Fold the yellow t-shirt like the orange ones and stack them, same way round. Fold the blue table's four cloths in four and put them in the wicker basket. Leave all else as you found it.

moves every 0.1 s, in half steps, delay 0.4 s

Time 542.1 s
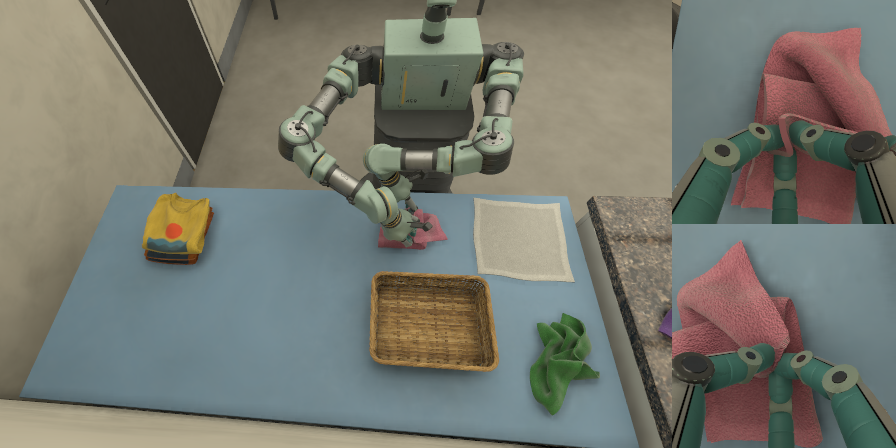C560 R535743373541591506431535437001t500484645i499500644m491502643e459674416 L537743398540591487556464425004t500512646i504497646m489495644e582677399

R468514506500500494500 L478514504
R468514506500500494500 L478514504498500494500
R472512504500500494500 L480512503500500494500
R475510503 L482510503
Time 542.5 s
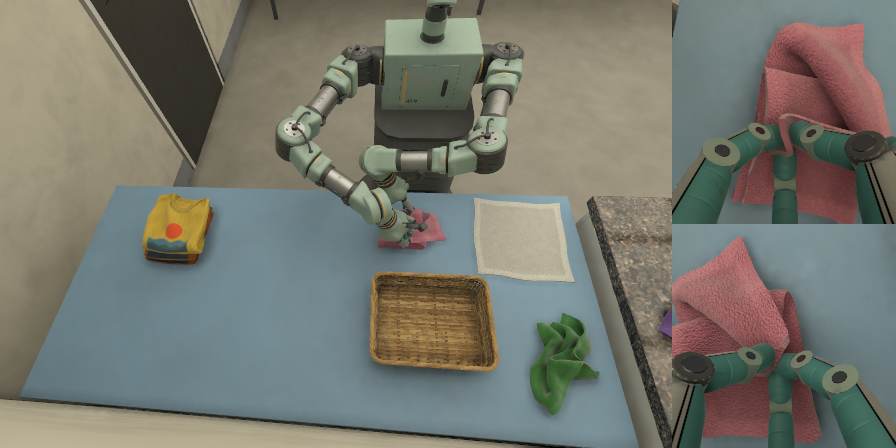C560 R532744374543590506431537437001t500484645i499500644m491502643e457675417 L534744399541590486556463426004t500512646i504497646m489495644e579677400

R480508503500500496500 L486508503
L493504503499500498500
R494500502
hold
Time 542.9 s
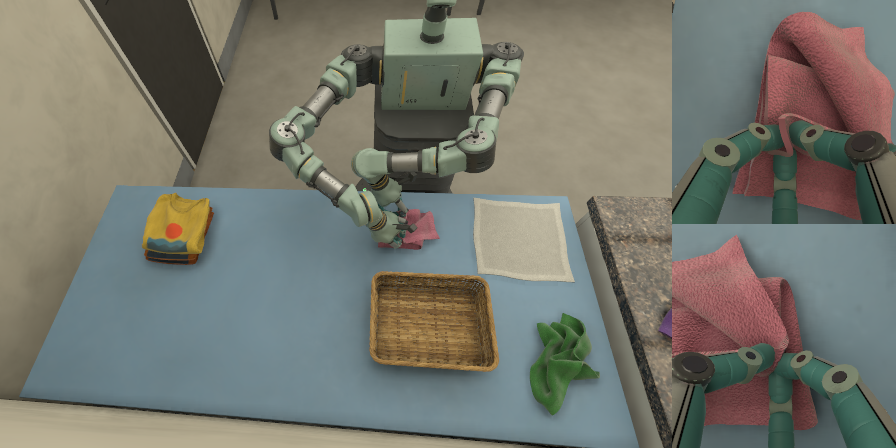C560 R527747374546588506433539437001t500484645i499500644m491502643e452678420 L531747399545588486555461426004t500512646i504497646m489495644e573679402

hold
hold
hold
Lt500475482i470518469m528515476
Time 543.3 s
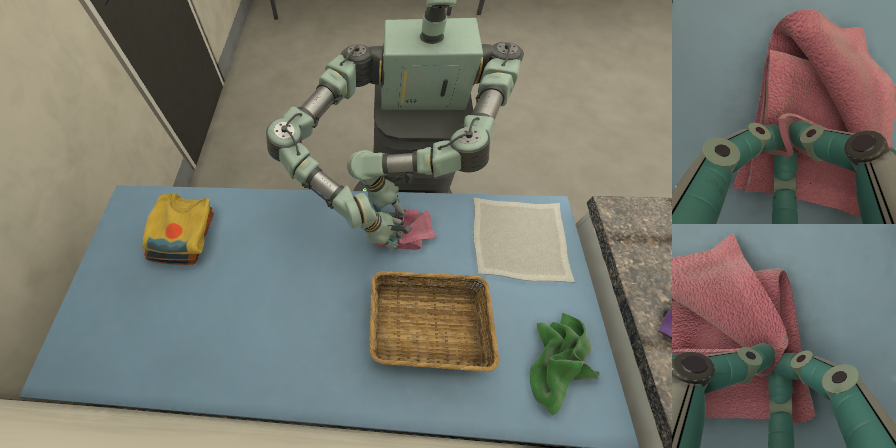C560 R525748374548588506433541437001t500484645i499500644m491502643e450680421 L529748399546588486554460426004t500512646i504497646m489495644e570679404

Lt500495494i491506489m510504492
Lt500520501i520489500m485490502
Lt500528502i531482501m476485503
Lt500531502i534480501m471483504
Lt500515501i521488501m483490502
Lt500504500i508496500m494496500
Li500500501
Lm501500500
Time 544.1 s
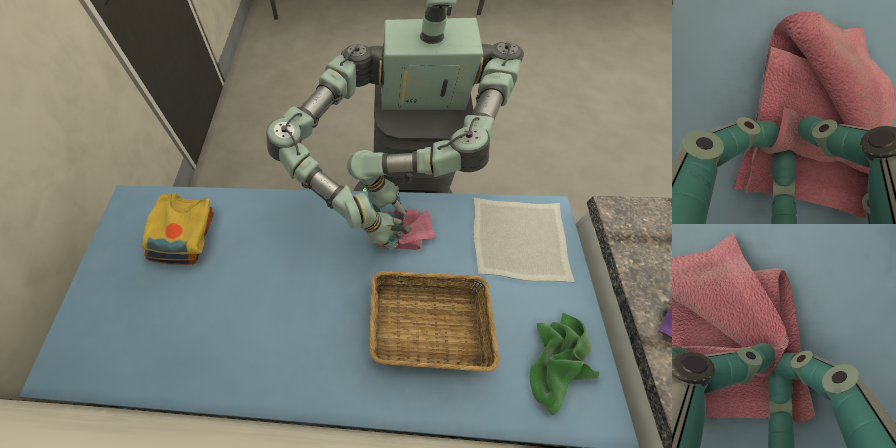C560 R524748374548588506433541437001t500484645i499500644m491502643e450680421 L529748399546588486554460426030t500527646i517491645m480488645e570679404

L503496501
hold
L505496502
L505496502
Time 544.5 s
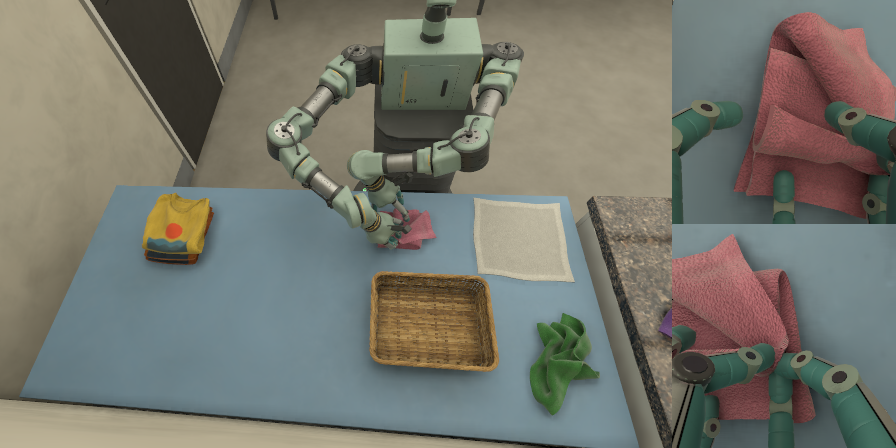C560 R524748374548588506433541437001t500484645i499500644m491502643e450680421 L529748399546588486554460426068t500542647i537479646m464479647e570679404

hold
hold
L503494501
hold
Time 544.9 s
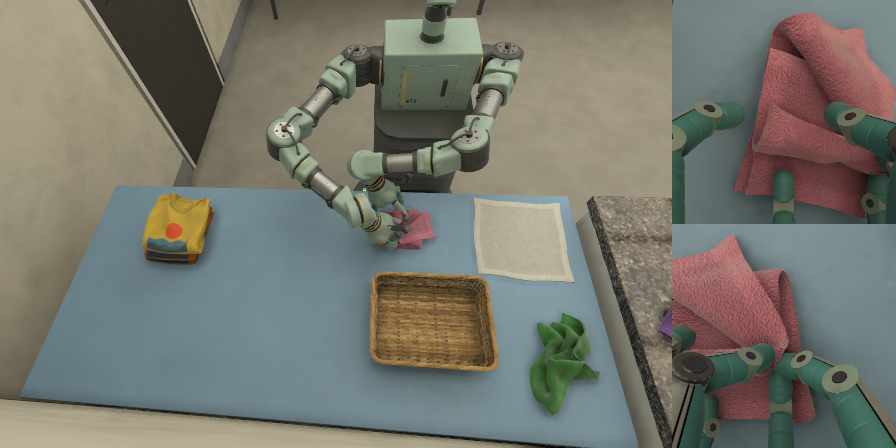C560 R524748374548588506433541437001t500484645i499500644m491502643e450680421 L529748399546588486554460426067t500542647i536480647m465479647e570679404

L505494502
hold
L505494502
L505492502
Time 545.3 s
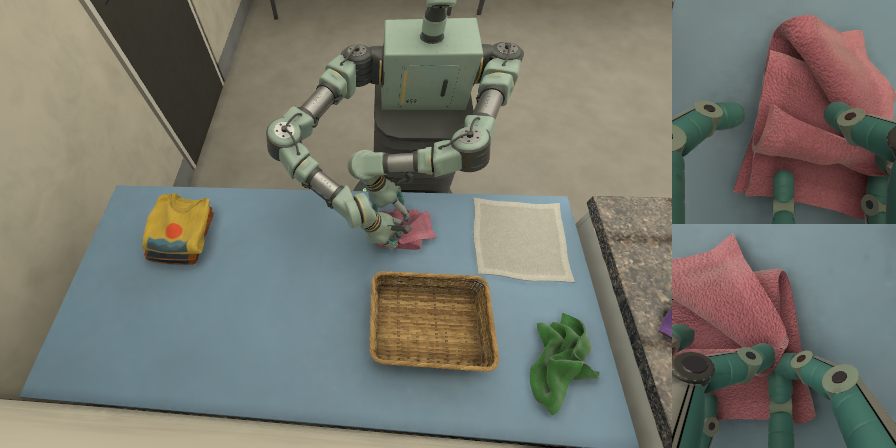C560 R524748374548588506433541437001t500484645i499500644m491502643e450680421 L529748399546588486554460426067t500542647i536480647m465479647e571679404

L505490502
L506490504
hold
L505494502
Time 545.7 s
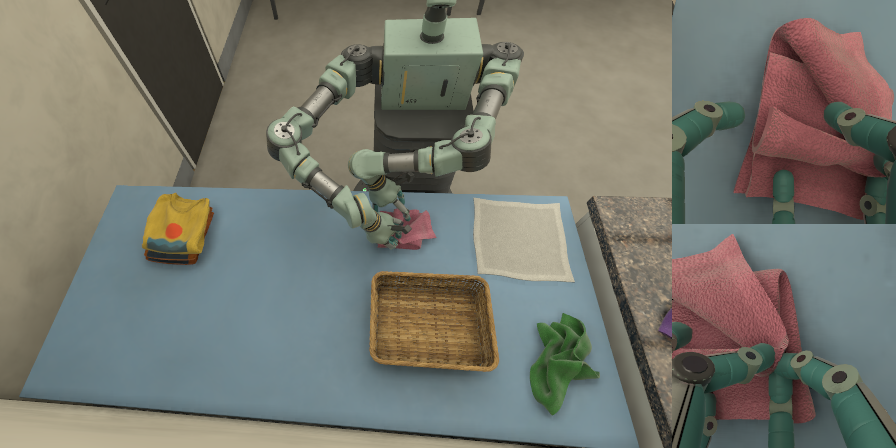C560 R524748374548588506433541437001t500484645i499500644m491502643e450680421 L530747399546588486554460426067t500542647i536480647m465479647e571679403

L503494503
hold
hold
hold
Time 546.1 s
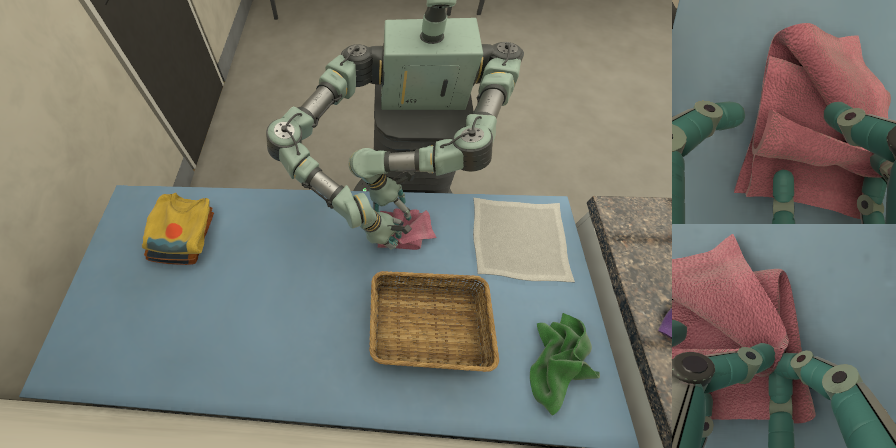C560 R524748374548588506433541437001t500484645i499500644m491502643e450680421 L530746399546588486554460426067t500542647i536480647m465479647e572678403

L503498501
hold
L504498500
L504498500
L504498500
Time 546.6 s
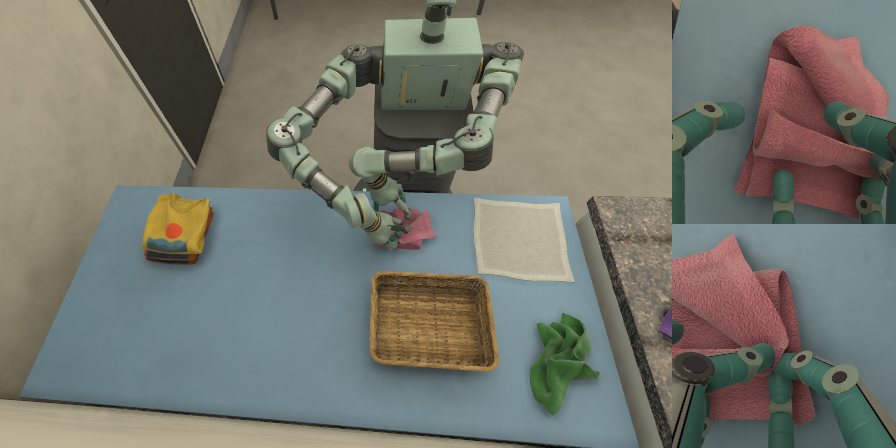C560 R524748374548588506433541437001t500484645i499500644m491502643e450680421 L530746399546588486554460426067t500542647i536480647m465479647e572677403

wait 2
L506498504502500506500
L508498510503500514500
L511498513506500521500
R503498503 L513498517505500526500
Re505504496 L515498516507500531500e570540476
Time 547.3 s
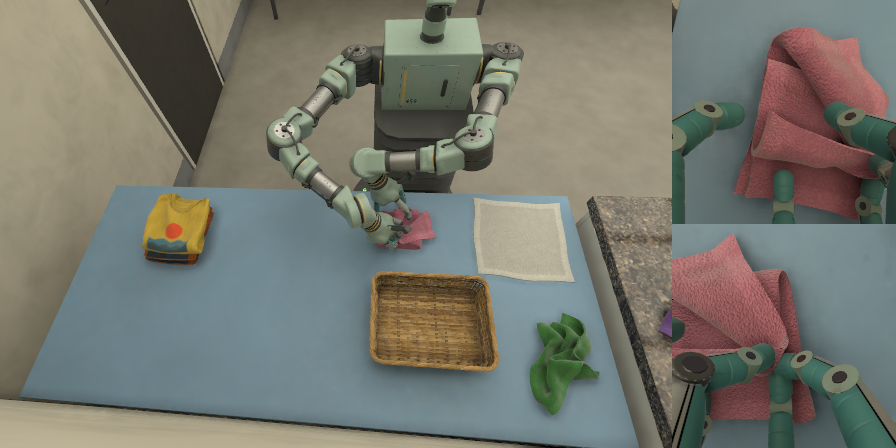C560 R524748374548588506433541437001t500484645i499500644m491502643e450680421 L531746399546588486554460426067t500542647i536480647m465479647e572678403

L513500518509500535500
L513500518510500539500
L511502519513500540500
L511504517515500541500
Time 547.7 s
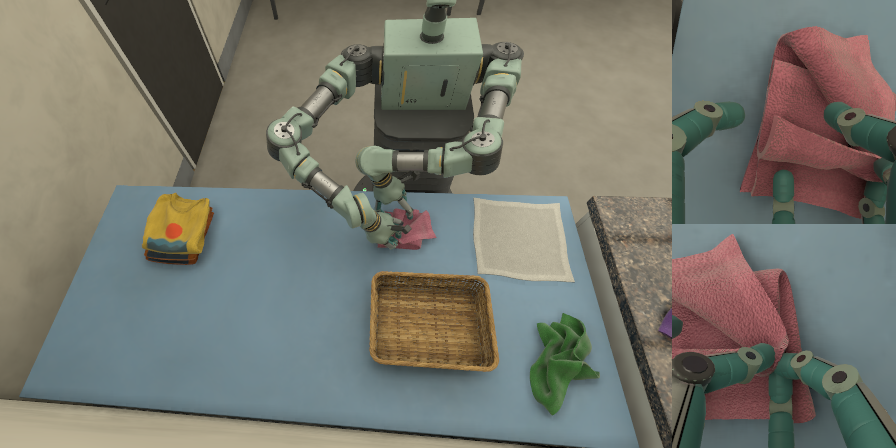C560 R524748374548588506433541437001t500484645i499500644m491502643e450680421 L532746400538592488557466425066t500542647i536480647m465479647e578680400

L509508518521500544500
L508508516521500545500
L504508511521500544500
L488506509515500533500
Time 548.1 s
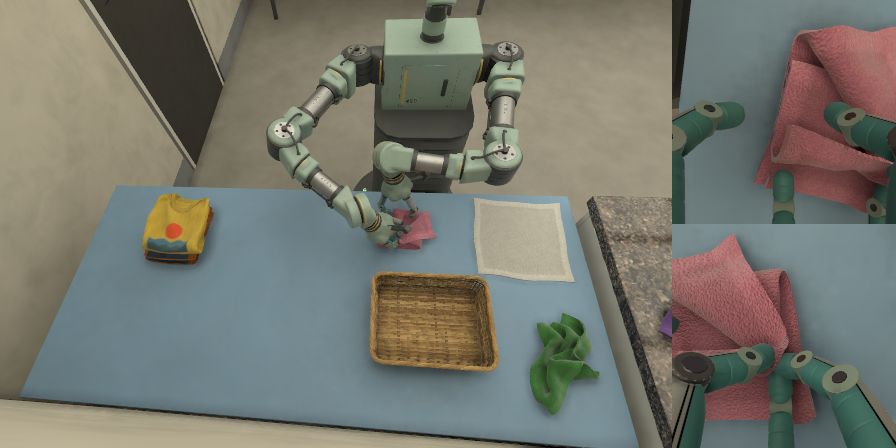C560 R525748374548588506433541437001t500484645i499500644m491502643e450680421 L533746403519598493562483424066t500542647i536480647m465479647e591687397

L467504508
L446502510
L433500508
L428498508
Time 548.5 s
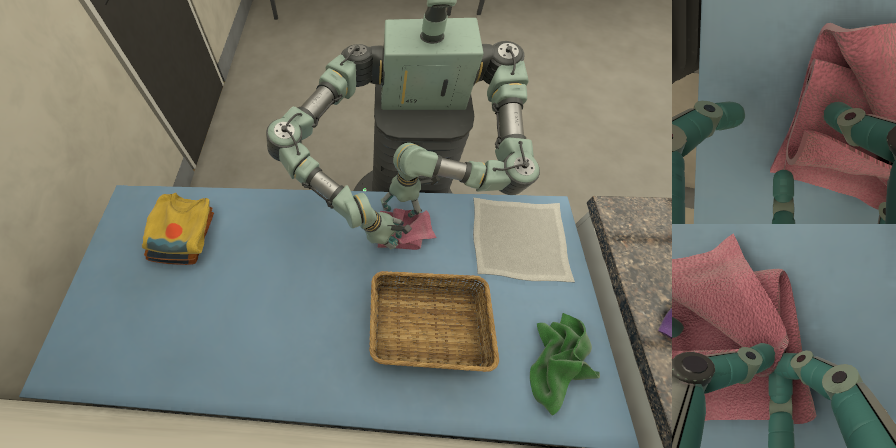C560 R525748375548588506433541437001t500484645i499500644m491502643e450680421 L533748406495600504564506423066t500542647i536480647m465479647e605699396

L432496506
L443496507
L457492505
L472484506
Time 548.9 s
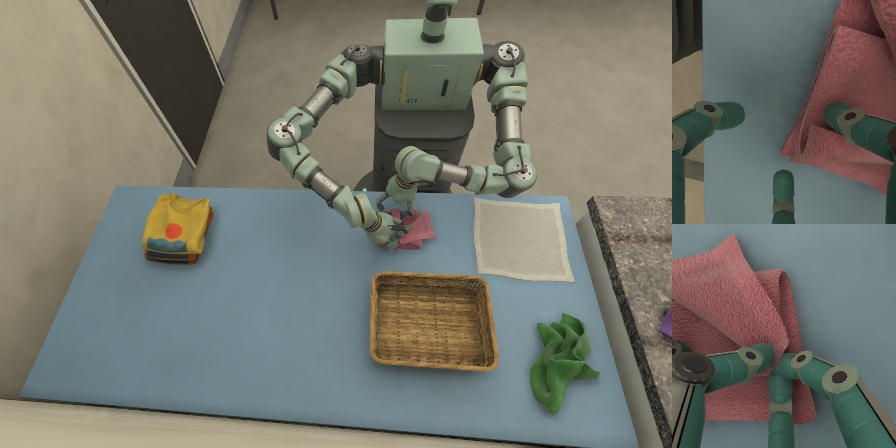C560 R525748375548588506433541437001t500484645i499500644m491502643e450680421 L526749407487599508563515423066t500542647i536480647m465479647e602704398

L482474504
L491466504
L494464502
L499472503
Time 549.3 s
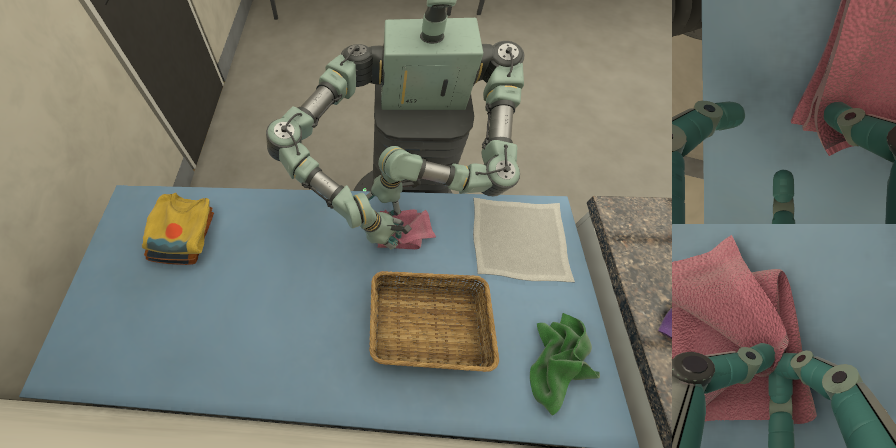C560 R524748375548588506433541437001t500484645i499500644m491502643e450680421 L516749408487599508563514423067t500542647i536480647m465479647e592702399

hold
hold
hold
hold
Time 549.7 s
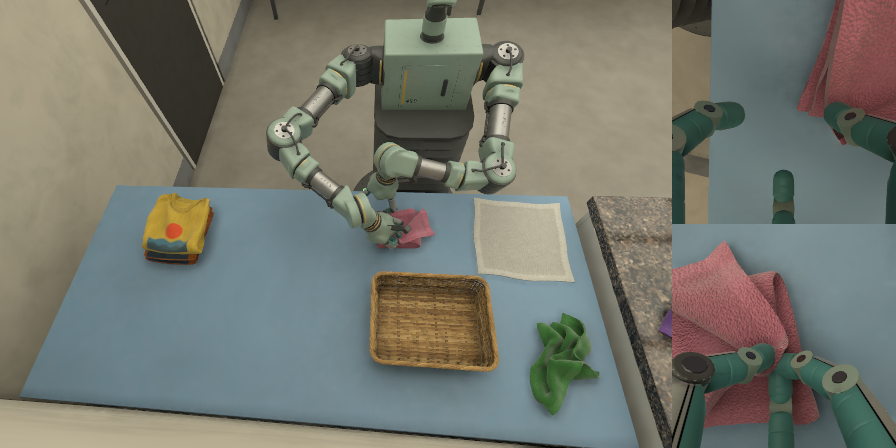C560 R525748375548588506433541437001t500484645i499500644m491502643e450680421 L513745408487599508563514423066t500542647i536480647m465479647e590699399

L496502501
L492506501
L484512502502498499500
L478512504
L471512507
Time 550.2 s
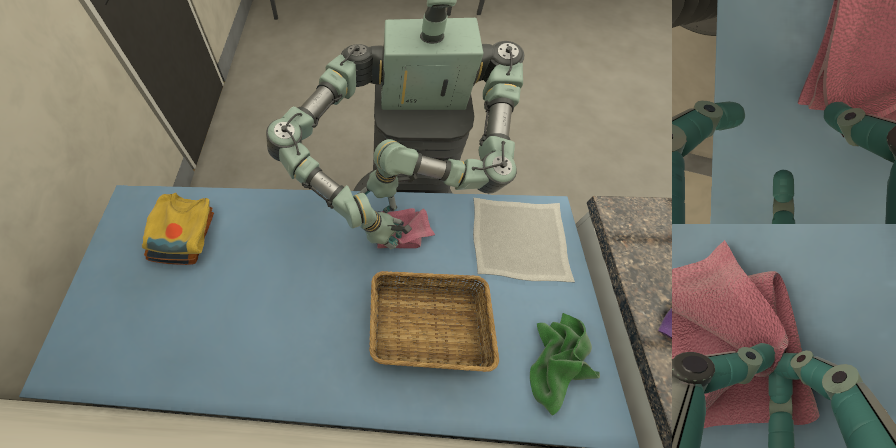C560 R525748374548588506433541437001t500484645i499500644m491502643e450680421 L513743408487599508563514423066t500542647i536480647m465479647e589698399

L463508510
L462504512
L464496513
L474480516
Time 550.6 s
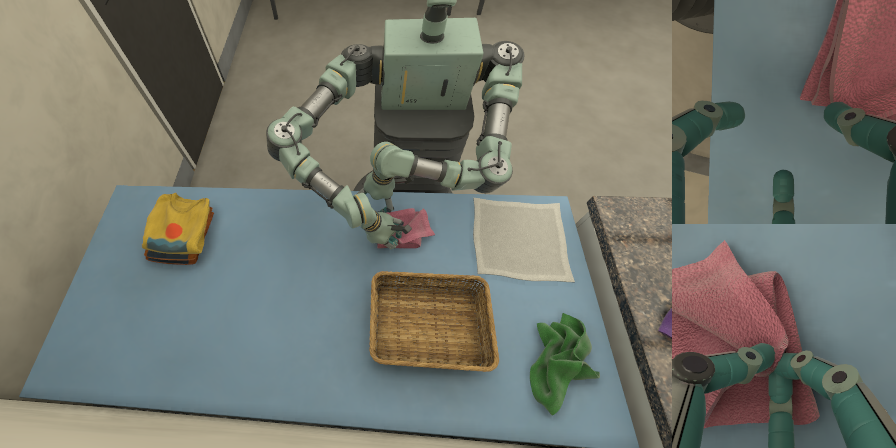C560 R525748375548588506433541437001t500484645i499500644m491502643e450680421 L510745408487599509563515424066t500542647i536480647m465479647e587699399

L483464517e479490506
L492452518e485480501
L497450516
L500462513
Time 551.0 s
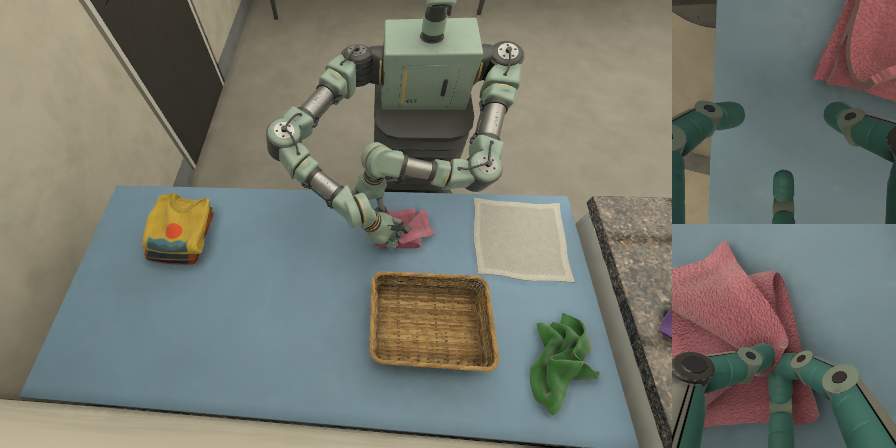C560 R524748375548588506433541437001t500484645i499500644m491502643e450680421 L504746410487599509563515424066t500542647i536480647m465479647e581699401

hold
L501490504
hold
hold
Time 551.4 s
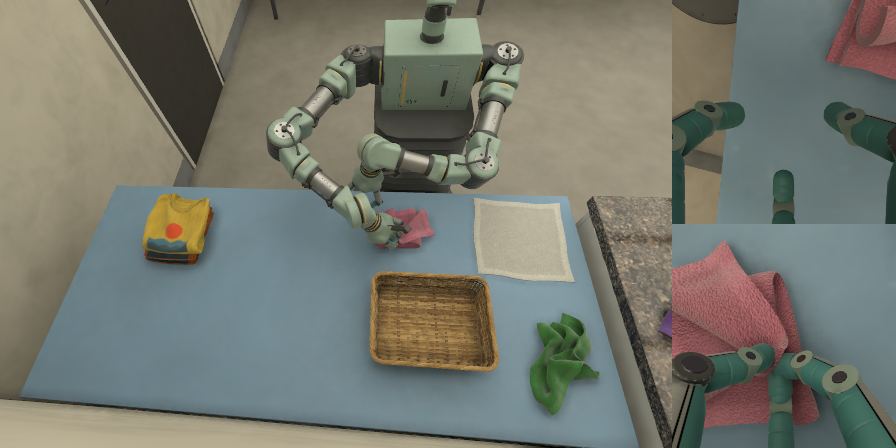C560 R525748375548588506433541437001t500484645i499500644m491502643e450680421 L502739412487599509564515424066t500542647i536480647m465479647e578697402

hold
hold
L510492503498504501500t500495500i496502500m503502500
L519486506497508499500t500487500i489506500m510506500
L530478506496510500500t500496499i495503499m504503499
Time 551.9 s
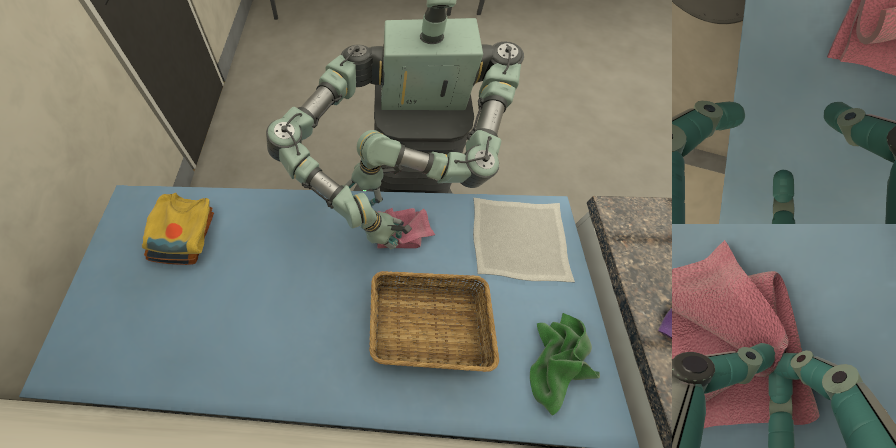C560 R525748374548588506433541437001t500484645i499500644m491502643e450680421 L502738413487599509563515424066t500542647i536480647m465479647e578695401

L534472506495512498500t500486495i482511493m518511494
L540470504493514498500t500496500i496502500m504503500
L544468503492516496500t500497501
L549470501492518496500t500497500i496502500m504502500
L554472501492520495500t500501501i502499501m498499501
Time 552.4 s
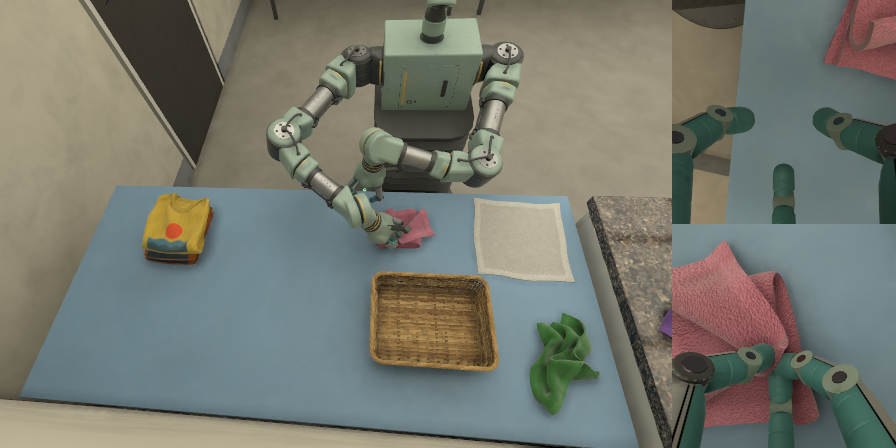C560 R524748375548588506433541437001t500484645i499500644m491502643e450680421 L505736413488599508561513422050t500533646i528484647m471483646e579693401

L559476497492522495500
L564482493492526495500
L570488487492532496500
L575494483494540496500
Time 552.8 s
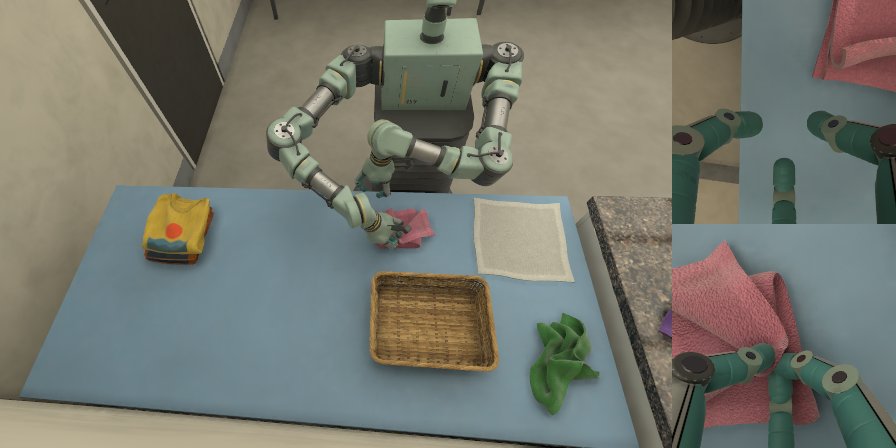C560 R525748375548588506433541437001t500484645i499500644m491502643e450680421 L512731413490599504554509416036t500527646i521488646m478487645e584689399

L581496478496544495500
L586496474498548494500
L591498468498550494500
L591498464498550494500
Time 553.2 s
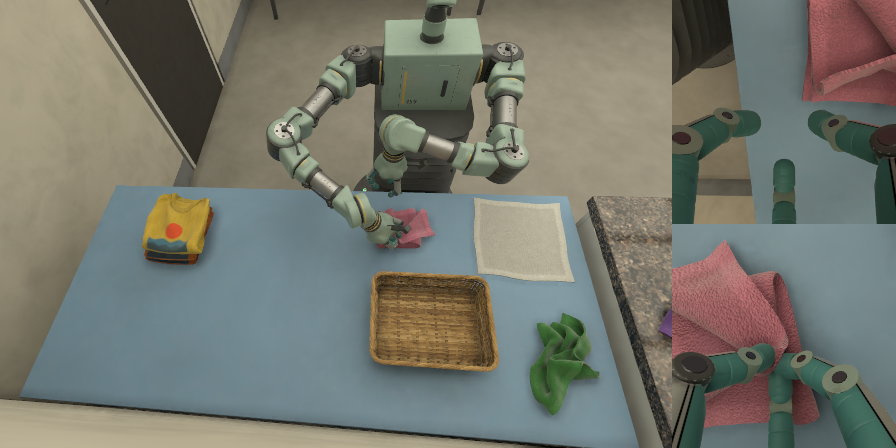C560 R524748375548588506433541437001t500484645i499500644m491502643e450680421 L522729411493600501541504409041t500529647i525486647m475486646e591684396

L586498461498550494500
L580498462498550494500
L570496463499550496500e562482505
L561498464499548496500
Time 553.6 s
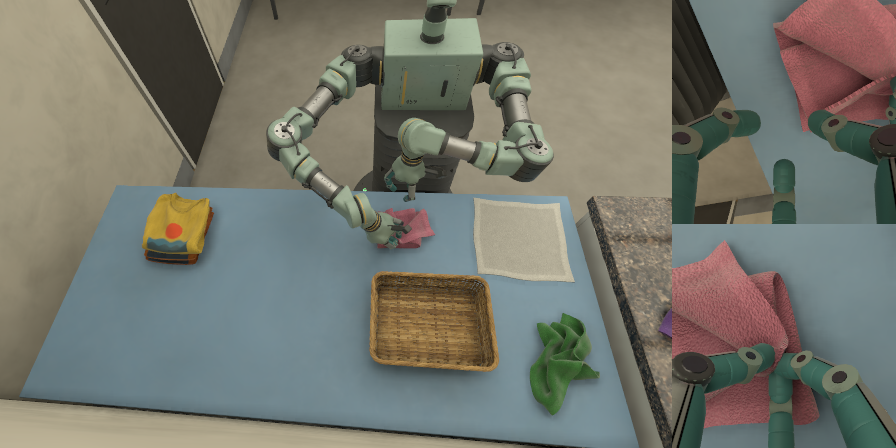C560 R525748374548588506433541437001t500484645i499500644m491502643e450680421 L535729407496600501515502401042t500529647i525486647m475486646e604680395

L550502462499548498500
L543506460499546498500
L537512456499544498500
L533516456500542500500
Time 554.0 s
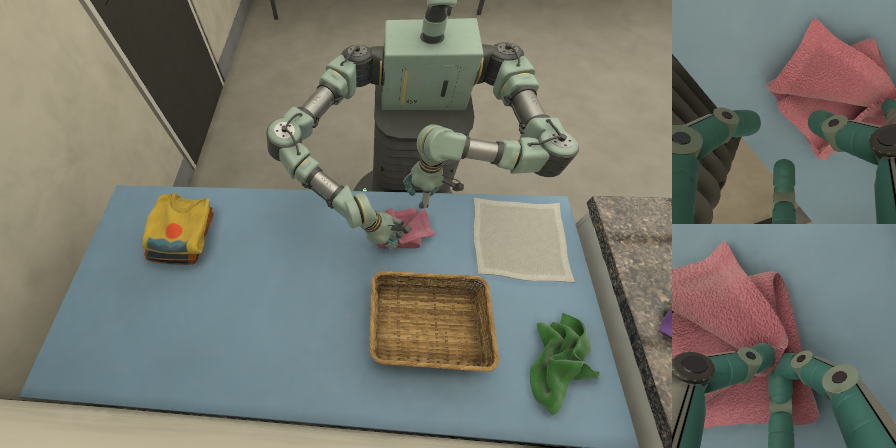C560 R525748375548588506433541437001t500484645i499500644m491502643e450680421 L547729400499600501488501401042t500529647i525486647m475486646e616676395

L526518456500540500500
L522520457498538501500
L517520459498534501500
L512518463498532501500
